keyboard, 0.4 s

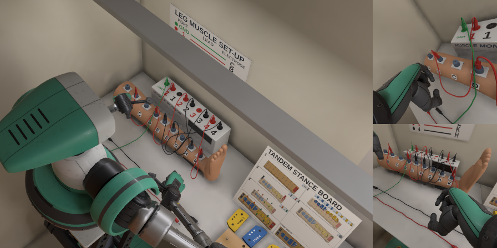R -8 1483 773, -40 86 30, 61 1 79, 11, tips 17 28 106, 17 66 108, 7 43 74, -10 40 66, -22 39 59. L -173 1451 1096, 0 100 1, 18 1 -98, 12, tips 17 -28 107, 17 -66 108, 7 -44 75, -10 -40 66, -22 -39 60. Base. Camera 2420, 5 81 58, 100 -6 0

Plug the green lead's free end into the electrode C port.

L> a58 f35 s64 q4
